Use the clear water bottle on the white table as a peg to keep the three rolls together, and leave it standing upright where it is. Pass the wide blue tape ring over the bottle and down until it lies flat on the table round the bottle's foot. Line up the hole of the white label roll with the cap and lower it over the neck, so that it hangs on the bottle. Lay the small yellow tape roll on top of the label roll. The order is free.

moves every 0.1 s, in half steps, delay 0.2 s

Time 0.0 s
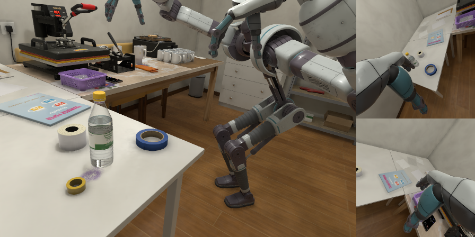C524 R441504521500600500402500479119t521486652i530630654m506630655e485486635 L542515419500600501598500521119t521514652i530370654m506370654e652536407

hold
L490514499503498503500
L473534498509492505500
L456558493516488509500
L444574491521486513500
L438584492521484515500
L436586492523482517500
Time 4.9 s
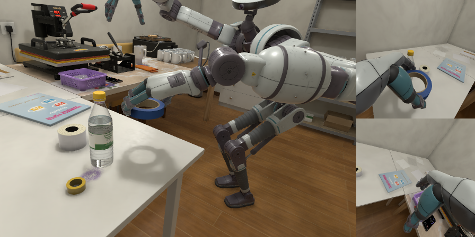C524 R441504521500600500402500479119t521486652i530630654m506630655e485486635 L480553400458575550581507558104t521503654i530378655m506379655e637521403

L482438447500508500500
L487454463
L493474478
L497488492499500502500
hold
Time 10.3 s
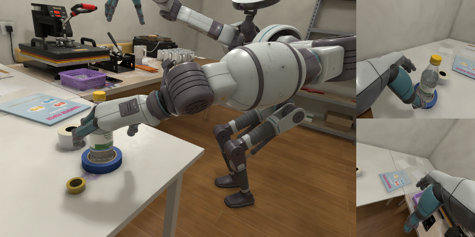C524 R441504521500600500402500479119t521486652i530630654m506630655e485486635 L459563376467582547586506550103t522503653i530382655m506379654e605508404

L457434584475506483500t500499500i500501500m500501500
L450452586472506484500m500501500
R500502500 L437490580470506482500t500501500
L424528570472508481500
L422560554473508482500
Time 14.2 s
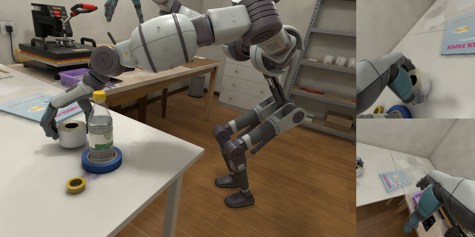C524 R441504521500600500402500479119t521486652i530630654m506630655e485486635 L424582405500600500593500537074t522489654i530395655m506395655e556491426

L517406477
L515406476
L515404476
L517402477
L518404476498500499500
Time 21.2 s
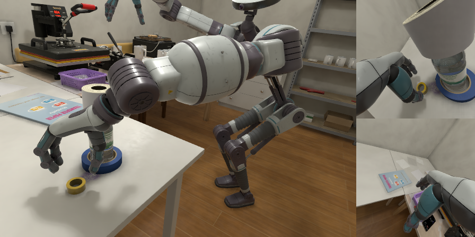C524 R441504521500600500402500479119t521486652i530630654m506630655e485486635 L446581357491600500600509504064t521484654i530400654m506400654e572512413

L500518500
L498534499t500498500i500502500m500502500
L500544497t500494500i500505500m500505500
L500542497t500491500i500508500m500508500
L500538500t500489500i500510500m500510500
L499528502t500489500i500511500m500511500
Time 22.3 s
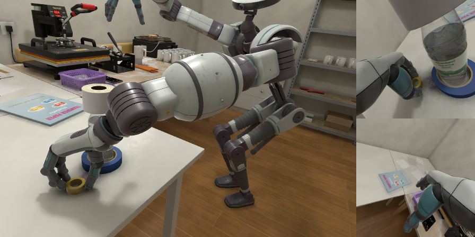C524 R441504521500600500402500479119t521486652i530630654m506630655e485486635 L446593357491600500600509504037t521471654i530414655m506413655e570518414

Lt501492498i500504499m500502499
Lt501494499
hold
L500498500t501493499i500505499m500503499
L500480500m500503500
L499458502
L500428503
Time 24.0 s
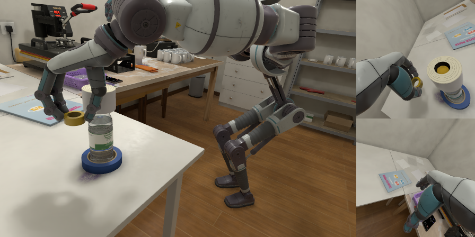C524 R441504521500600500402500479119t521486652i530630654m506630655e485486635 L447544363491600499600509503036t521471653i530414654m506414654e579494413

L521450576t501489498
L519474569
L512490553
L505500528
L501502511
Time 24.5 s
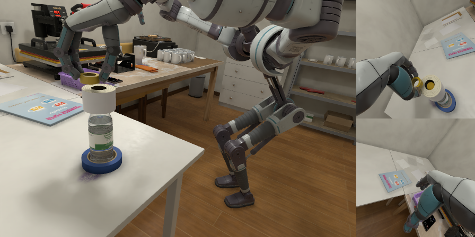C524 R441504521500600500402500479119t521486652i530630654m506630655e485486635 L452530380491600499600509503036t521470653i530414654m506414654e591487411

L500500503
hold
hold
hold
L500502500
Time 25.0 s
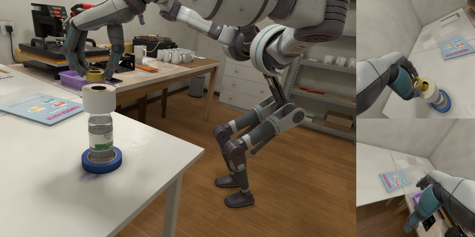C524 R441504521500600500402500479119t521486652i530630654m506630655e485486635 L452530383491600500600509503036t521470653i530414654m506414654e591487411

hold
L502502501
L501510508
L503520515
L502522513
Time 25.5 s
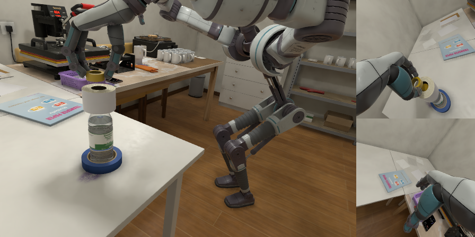C524 R441504521500600500402500479119t521486652i530630654m506630655e485486635 L452531384491600500600509503036t521470653i530414654m506414654e592487411

L502518507
L502516504
L500516503
hold
hold
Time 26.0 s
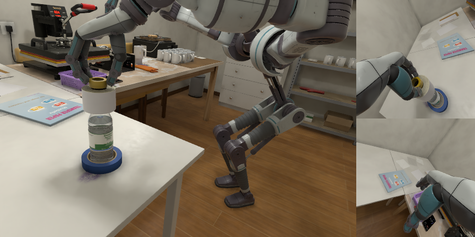C524 R441504521500600500402500479119t521486652i530630654m506630655e485486635 L453536386491600500600509503036t521470653i530414654m506414654e593488410

L500500500
hold
Lt501492498i500505499m500503499
Lt500497500i500502500m500501500
L500498500t500501500i500499500m500499500
hold
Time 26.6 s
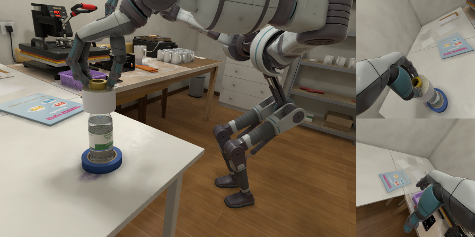C524 R441504521500600500402500479119t521486652i530630654m506630655e485486635 L453536386491600500600509503036t521471653i530414654m506414654e593489410

Lt500501500i500499500m500499500
Li500499500m500499500
Lt500503500i500497500m500497500
Lt500506500i500493500m500493500
L500496500t500509500i500491500m500491500
L500484494
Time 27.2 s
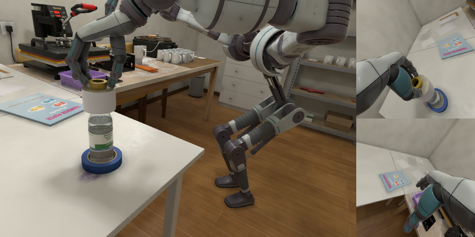C524 R441504521500600500402500479119t521486652i530630654m506630655e485486635 L453536386491600500600509503043t521474653i530411655m506411655e593488410

L503468490
L516450490
L536440494
L566452512t501500500
L591474529
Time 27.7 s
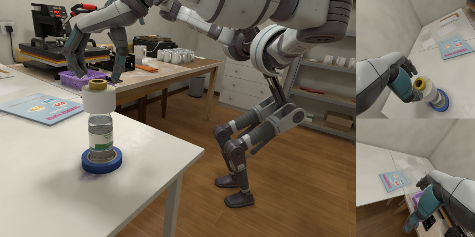C524 R441504521500600500402500479119t521486652i530630654m506630655e485486635 L455528384491600500600509503058t521482653i530403655m506403655e596486410

L603490536
L602492538
L596492538
L591494536
L573494529
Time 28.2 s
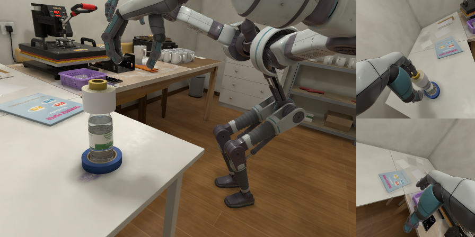C524 R441504521500600500402500479119t521486652i530630654m506630655e485486635 L479522392490600499599510503059t522482653i530403655m506403655e622497405

L552496519
L526498509
L507502504
hold
hold
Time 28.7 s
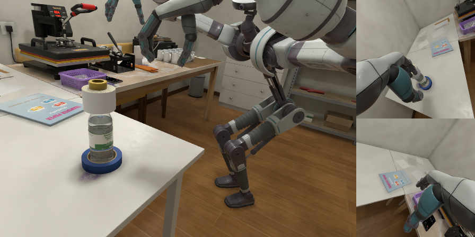C524 R441504521500600500402500479119t521486652i530630654m506630655e485486635 L493521398491600500600509503059t522482653i530403655m506403655e631506404

hold
L501500498
hold
L500500500
hold
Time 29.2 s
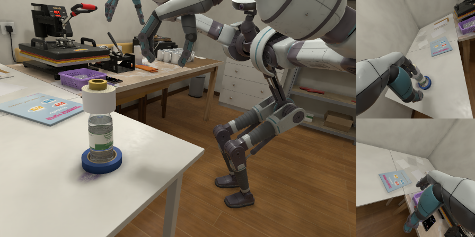C524 R441504521500600500402500479119t521486652i530630654m506630655e485486635 L493521398491600500600509503059t522482653i530403655m506403655e631506404

hold
hold
hold
hold
hold
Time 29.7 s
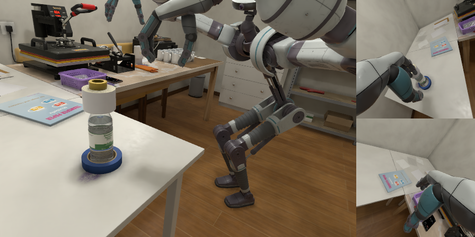C524 R441504521500600500402500479119t521486652i530630654m506630655e485486635 L493521398491600500600509503059t522482653i530403655m506403655e631506404

hold
hold
hold
hold
hold
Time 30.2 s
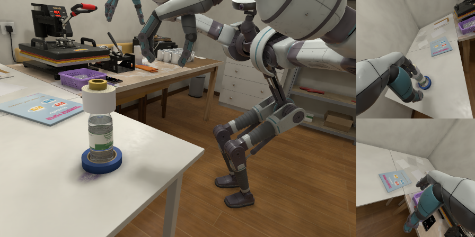C524 R441504521500600500402500479119t521486652i530630654m506630655e485486635 L493521398491600500600509503059t522482653i530403655m506403655e631506404

done
